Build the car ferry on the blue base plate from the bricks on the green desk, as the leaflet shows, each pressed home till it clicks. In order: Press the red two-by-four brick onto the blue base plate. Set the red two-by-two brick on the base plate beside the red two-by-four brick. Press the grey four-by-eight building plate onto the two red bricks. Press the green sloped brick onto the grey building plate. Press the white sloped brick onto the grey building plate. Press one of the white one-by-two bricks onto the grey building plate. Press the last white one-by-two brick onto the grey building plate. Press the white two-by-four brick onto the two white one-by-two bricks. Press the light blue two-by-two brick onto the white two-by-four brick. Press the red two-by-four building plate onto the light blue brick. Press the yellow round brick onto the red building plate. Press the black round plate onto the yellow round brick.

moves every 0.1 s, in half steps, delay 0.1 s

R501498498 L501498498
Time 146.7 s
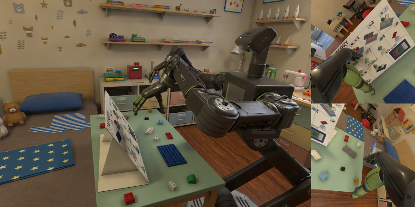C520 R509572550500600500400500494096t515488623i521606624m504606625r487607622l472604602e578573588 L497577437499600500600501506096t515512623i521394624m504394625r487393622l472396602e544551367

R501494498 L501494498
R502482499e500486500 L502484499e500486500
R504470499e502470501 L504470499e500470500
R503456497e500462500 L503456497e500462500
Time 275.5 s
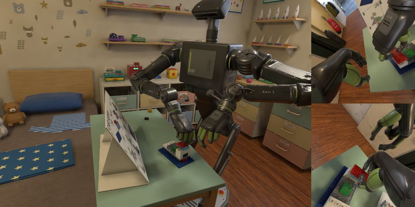C520 R536613431500600500563500422003t518534606i518561608m506543574r490540566l479539559e479564512 L555598412500600500582500557031t515476624i523431625m507430626r490460566l478461559e649541408

Rt500496500i500498500m499500500r499500500
Rt500500499i500498499m500500501
Rt501511495i502492495m500500498r500500498l500501498
Rt500503501i500501501m500501500r501500500l501500500
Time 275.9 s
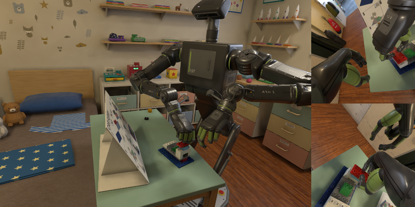C520 R536613431500600500563500422002t518533606i519557607m506543574r490540566l479539559e479564512 L555598412500600500582500557031t515476624i523431625m507430626r490460566l478461559e649541408

Rt500503499i500498499m500500499r500500499
R499508504t499497503i498506503m500500502r500500501l500500501
R498516507m500500501
R498518507
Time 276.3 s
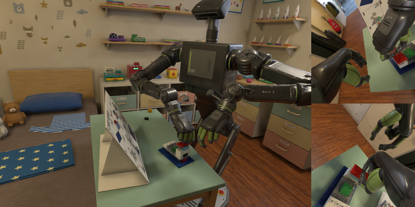C520 R536614431500600500563500422000t518537605i519555606m506543573r490540565l479539559e479565512 L555598412500600500582500557031t515476624i523431625m507430626r490460566l478461559e649541408

R497520505
R497522503t500497502
R499524504t500497502i499503503
Ri499504504
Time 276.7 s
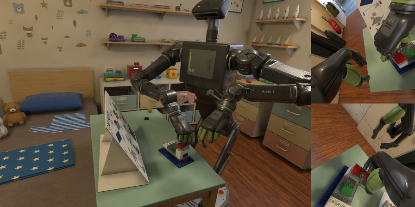C520 R536615431500600499563499422000t518537605i519556605m506544574r490540566l478539559e479566513 L555598412500600500582500557031t515476624i523431625m507430626r490460566l478461559e649541408

Rt500497503
R497514505i499505505 L500498500
R498504507t500496504i499506506
R498494507i498507506
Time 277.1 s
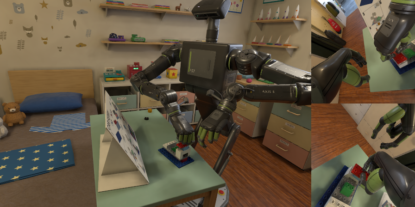C520 R536615431500600499563499422000t518536605i519556606m506544574r490540566l478539559e479566513 L555598412500600500582500557031t515476624i523431625m507430626r490460566l478461559e649541408

R497482503t500490503i498513505
R490470495t499486501i497519502
R484462490t499492498i498511498
R490474495t500498498i500501497
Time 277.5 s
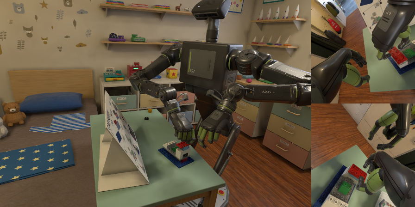C520 R534611431500600500563500422020t517524608i516573611m506544574r490540566l478539559e478564512 L555598412500600500582500557031t515476624i523431625m507430626r490460566l478461559e649541408

R496488499i501496498
Ri501496499
hold
R501496502
R501484502
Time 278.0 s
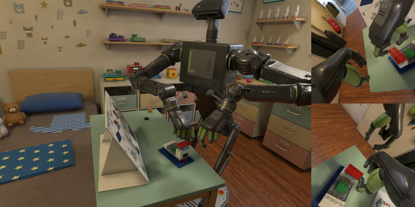C520 R533608430500600500563500422018t517524607i517570608m506544574r490540566l478539559e477562512 L555598412500600500582500557031t515476624i523431625m507430626r490460566l478461559e649541408

R501464502e491476492
R499430504
R499408504
R501434504
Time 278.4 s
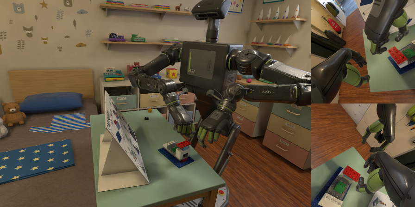C520 R533600430500600500563500422018t517524607i517570608m506544574r490540566l478539559e476557511 L555598412500600500582500557031t515476624i523431625m507430626r490460566l478461559e649541408

R501476502
hold
hold
R501498504
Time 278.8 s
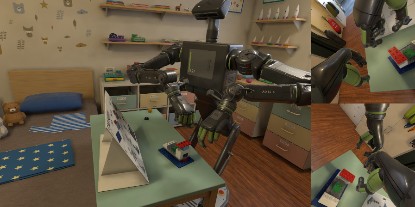C520 R533592430500600500563500422018t517524607i517570608m506544574r490540566l478539559e475554509 L555598412500600500582500557031t515476624i523431625m507430626r490460566l478461559e649541408

R501498504t500498504i499504506m500500504
Rt500489513i500515515m499503522
Rt500476517i501528516m499525542
Rt498471511i504529508m500549542
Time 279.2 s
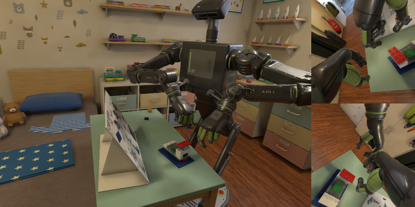C520 R533592430500600500563500422025t518520613i516576617m506543583r490540566l478539559e475554509 L555598412500600500582500557031t515476624i523431625m507430626r490460566l478461559e649541408

Rt499476503i505514501m500556525
Rt498488499i506506499m501534507
Rt499495499m501517500
Ri502503499
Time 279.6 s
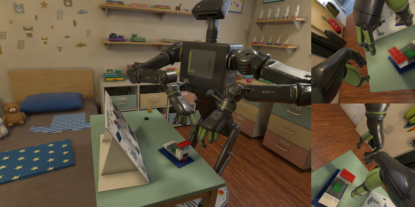C520 R533592430500600500563500422096t516489623i523604625m506602626r490540566l478539559e475554509 L555598412500600500582500557031t515476624i523431625m507430626r490460566l478461559e649541408

R499498509500498500500t500506501i500494501m500494500
R488498543500490500500t500512501i500486501m500488500
R479498582500482500500t500515501i500487501m500488500
R471504609500476500500t500512500i500490500m500488500
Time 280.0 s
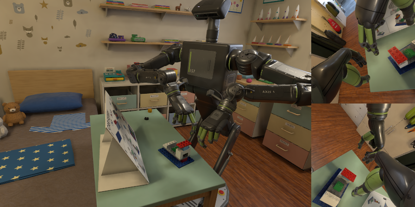C520 R532592433500600500565500424088t515495624i524597626m506598625r490540566l478539559e473554512 L555598412500600500582500557031t515476624i523431625m507430626r490460566l478461559e649541408

R470512620500474500500t500512500i500490500m500488500
R468518623500472500500t500511500i500490500m500488500
R470518622502472499500t500505500i500492500m500495500
R470518622502472499500t500503500m500496500
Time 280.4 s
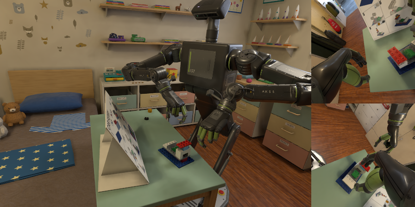C520 R526595458499600499578500437057t515511624i524583626m506583626r490540566l478539559e464556533 L555598412500600500582500557031t515476624i523431625m507430626r490460566l478461559e649541408

R470520622502472499500t500503500
R468522623502472499500t501517498i499492499m500490498r500500498l500500498e489482614
R468520623502472499500t500505499i500497499m500497499r500500499l501500500
R468520623501472498500t499497500i500502500m500502500r500500501
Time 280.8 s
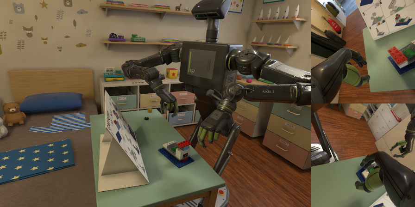C520 R519599484499600499589500455043t516519624i523576626m506576625r490540565l478539559e460554557 L555598412500600500582500557031t515476624i523431625m507430626r490460566l478461559e650541408

R470520622501472498500t499492501l500500501
R470520622500472500500
R468520623500470500500
R468520621502472499500
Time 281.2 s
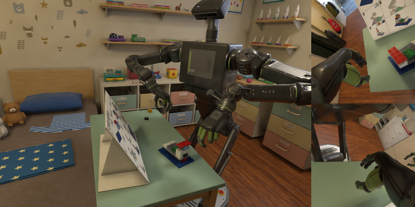C520 R512604510500600499596500474047t515516624i523578626m506578625r490540566l479539559e463547583 L555598412500600500582500557031t515476624i523431625m507430626r490460566l478461559e650541408

R470522620502472499500
R470522620502472499500
R470520620502472499500
R470522620502472501500
